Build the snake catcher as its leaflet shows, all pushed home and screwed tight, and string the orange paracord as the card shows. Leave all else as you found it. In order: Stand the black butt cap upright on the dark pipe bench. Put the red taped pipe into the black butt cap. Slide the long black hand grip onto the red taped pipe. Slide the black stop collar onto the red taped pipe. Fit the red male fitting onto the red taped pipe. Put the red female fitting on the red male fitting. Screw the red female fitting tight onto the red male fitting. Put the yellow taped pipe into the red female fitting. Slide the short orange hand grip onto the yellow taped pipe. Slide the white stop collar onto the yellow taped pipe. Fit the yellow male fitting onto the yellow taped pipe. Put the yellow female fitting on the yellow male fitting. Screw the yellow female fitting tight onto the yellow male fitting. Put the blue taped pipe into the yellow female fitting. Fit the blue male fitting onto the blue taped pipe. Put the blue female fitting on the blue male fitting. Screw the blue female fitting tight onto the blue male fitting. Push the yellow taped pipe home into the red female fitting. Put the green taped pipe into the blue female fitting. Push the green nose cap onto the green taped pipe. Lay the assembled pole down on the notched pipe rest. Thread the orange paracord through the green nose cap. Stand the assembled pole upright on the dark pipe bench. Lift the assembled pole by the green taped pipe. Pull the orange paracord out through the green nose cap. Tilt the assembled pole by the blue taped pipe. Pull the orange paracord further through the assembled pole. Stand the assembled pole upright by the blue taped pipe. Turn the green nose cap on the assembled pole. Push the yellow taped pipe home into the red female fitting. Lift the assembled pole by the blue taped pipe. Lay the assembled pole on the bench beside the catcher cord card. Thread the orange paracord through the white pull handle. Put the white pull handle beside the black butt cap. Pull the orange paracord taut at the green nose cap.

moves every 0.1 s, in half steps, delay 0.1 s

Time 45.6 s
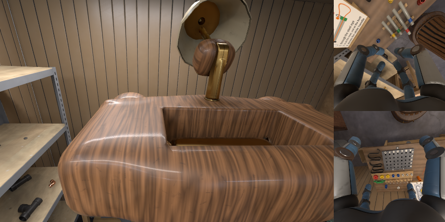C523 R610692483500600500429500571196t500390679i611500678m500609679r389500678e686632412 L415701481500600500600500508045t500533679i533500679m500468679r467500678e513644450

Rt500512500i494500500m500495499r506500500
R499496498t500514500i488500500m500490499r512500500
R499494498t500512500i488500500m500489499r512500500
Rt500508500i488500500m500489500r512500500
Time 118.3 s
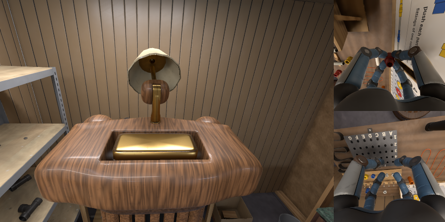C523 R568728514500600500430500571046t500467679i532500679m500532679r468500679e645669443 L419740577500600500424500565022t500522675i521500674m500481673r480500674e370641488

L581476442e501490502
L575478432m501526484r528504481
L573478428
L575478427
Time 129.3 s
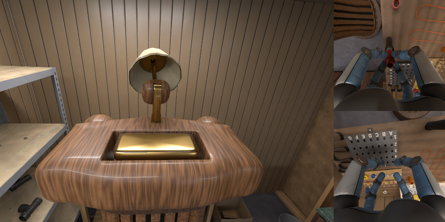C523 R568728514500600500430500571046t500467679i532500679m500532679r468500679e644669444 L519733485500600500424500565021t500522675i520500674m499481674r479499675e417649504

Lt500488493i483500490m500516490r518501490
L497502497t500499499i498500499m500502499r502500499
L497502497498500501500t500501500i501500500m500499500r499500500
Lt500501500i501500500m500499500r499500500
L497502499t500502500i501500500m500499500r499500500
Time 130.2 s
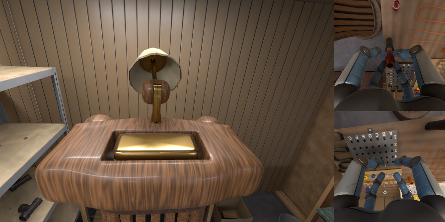C523 R568728514500600500430500571046t500467679i532500679m500532679r468500679e644669444 L519734485500600499424500565032t500528676i525500675m499477674r475499675e417649504

Lt500504502m501493503
Lt500502501i503500502m500496502
Lr499500501
hold
hold
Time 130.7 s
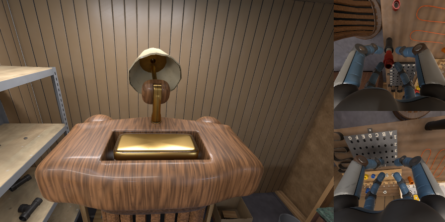C523 R568728514500600500430500571046t500467679i532500679m500532679r468500679e644669444 L519734485500600499424500565055t500537679i538500679m500463679r462500679e417649504

hold
L497496497
hold
hold
L499498498
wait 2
R498496496 L498496496
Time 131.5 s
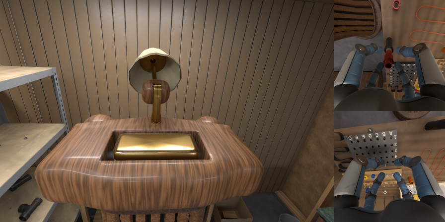C523 R568728514500600500430500571046t500467679i532500679m500532679r468500679e644669444 L518733485500600499424500565055t500537679i538500679m500463679r462500679e417649504

R498484496e499486503 L498486496e500488500
R497468499e499470503 L497470497e500470500
R497456499e498460505 L497456499e500458500
R497448497e500456504 L498448496e500456500
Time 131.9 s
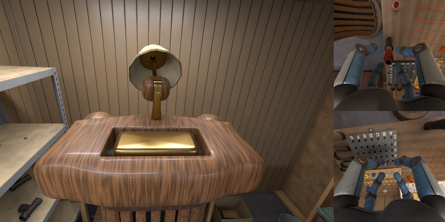C523 R568723514500600500430500571046t500467679i532500679m500532679r468500679e644665444 L518728485500600499424500565055t500537679i538500679m500463679r462500679e417646504

R498448496e500456504 L498450496e500456500
R499454498e500458504 L499454498e500458500
R499460498e499460503 L499460498e500462500
R497458499e499460503 L497458499e500460500
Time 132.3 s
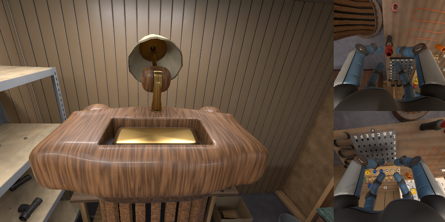C523 R568713514500600500430500571046t500467679i532500679m500532679r468500679e645655444 L519718485500600499424501565055t500537679i538500679m500463679r462500679e417636504

R497458497e499460503 L497458497e500458500
R497460497e499460503 L498460496e500460500
R498468496e498464501 L498470496e502466499
R498482496e497478499 L498484496e501478497
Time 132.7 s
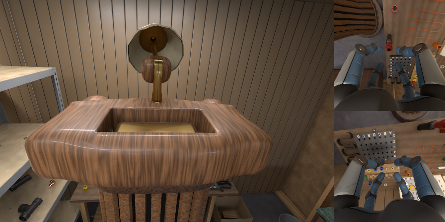C523 R568704514500600500430500571046t500467679i532500679m500532679r468500679e645646444 L519709485500600499424501565055t500537679i538500679m500463679r462500679e417627504

hold
hold
hold
hold
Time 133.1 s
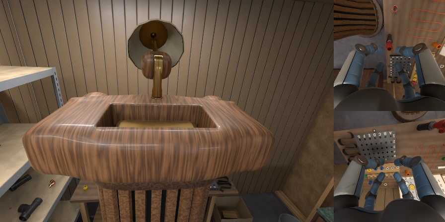C523 R568703514500600500430500571046t500467679i532500679m500532679r468500679e644644443 L519708485500600499424501565055t500537679i538500679m500463679r462500679e417624504

L478496501493496494500
R498498496 L456496504487492490500e427508484
L431496507480486485500e393478482
L413496510473482479500e371466470
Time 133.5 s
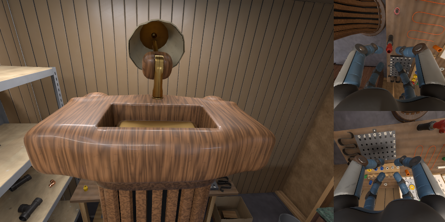C523 R568703514500600500430500571046t500467679i532500679m500532679r468500679e644644444 L513708485505600493422509561055t500537679i538500679m500463679r462500679e409625502

L406496516471482478500e358494447
L405498514470482476500e362524426
L404500515468480477500
L400502516466480478500
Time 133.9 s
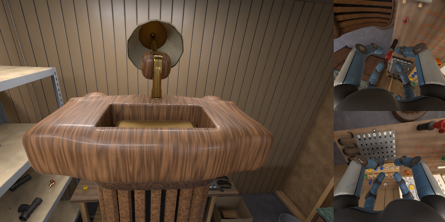C523 R568703514500600500430500571046t500467679i532500679m500532679r468500679e644644443 L493707489524593473417534545055t500537679i538500679m500463679r463500679e379623491

L397502520465480476500
L393504519464480474500e418544401
L391508520463478475500e437542408
L389508521463478475500e456544417
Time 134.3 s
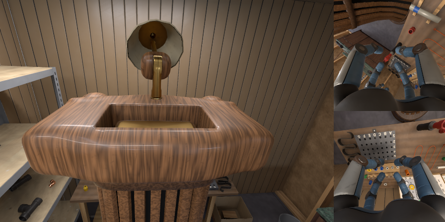C523 R568703514500600500430500571046t500467679i532500679m500532679r468500679e645644443 L471708493546577456421558519055t500537679i538500679m500463679r463500679e355633469

L391508520463480475500e472544427
L392508518463480475500e485542441
L394510517463480477500e496538456
L398508517464482479500e505534472
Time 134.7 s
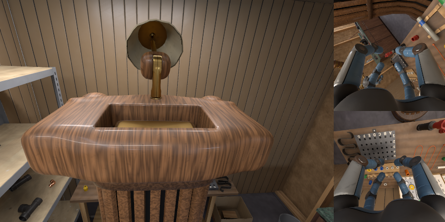C523 R568703514500600500430500571046t500467679i532500679m500532679r468500679e644644443 L447709497568552447434574487055t500537679i538500679m500463679r463500679e347643451

L411508516470484481500e510528487
L434506510476488486500e510520498
L460504505485494491500e511512506
L485502500492498497500
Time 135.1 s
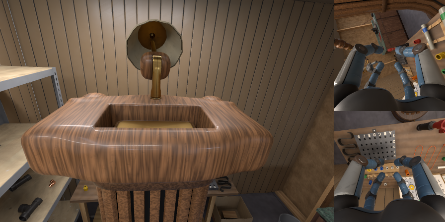C523 R568703514500600500430500571046t500467679i532500679m500532679r468500679e644644443 L430709501580531448447577465055t500537679i538500679m500463679r463500679e347649444

hold
hold
hold
hold
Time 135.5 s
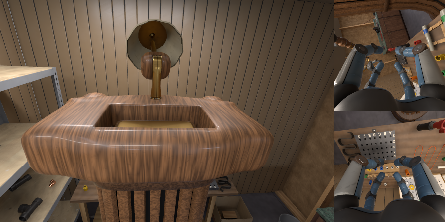C523 R568703514500600500430500571046t500467679i532500679m500532679r468500679e644644443 L429710501580529448448577463055t500537679i538500679m500463679r463500679e348650444

hold
hold
B500498502
B498489510
B496476523
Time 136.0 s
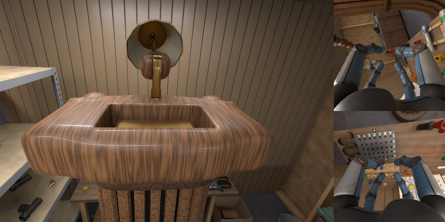C523 R567703515500600500429500570046t500467679i532500679m500532679r468500679e646644445 L429710500581529448448577462055t500537679i538500679m500463679r463500679e349649443

B494463535
B492454544
B492449548
R504500498 B492449548
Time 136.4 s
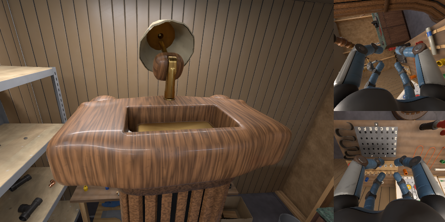C523 R570703521500600500422500562046t500467679i532500679m500532679r468500679e653644457 L433710491586529457453577457055t500537679i538500679m500463679r463500679e357649428

B493454545
B494462538
L493502499 B496473527
B498487513
